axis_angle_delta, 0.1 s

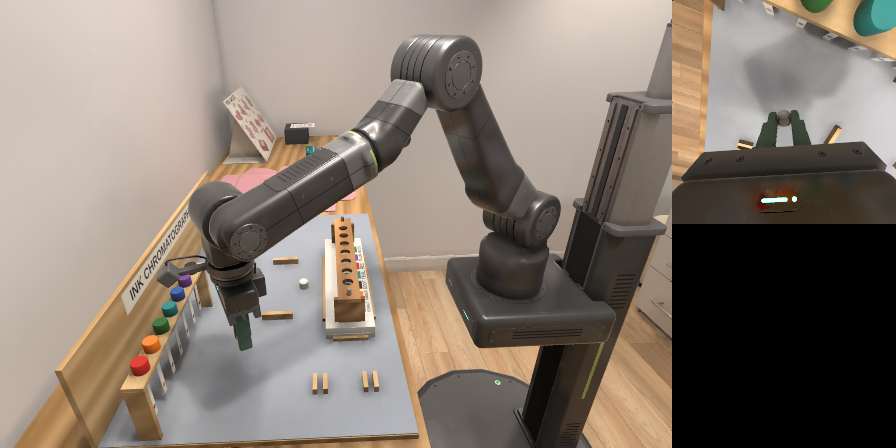R 627 272 79, 1 0 -100, 41 -91 0, 19. Base. Camera 479 782 539, -2 -89 -46, -100 3 -3

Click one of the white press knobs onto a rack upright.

position: -4.4 -1.9 1.7; rotation: -0.01 0.01 -1.00 6.0; gripper: 0.0
base: 0.0 0.0 0.0
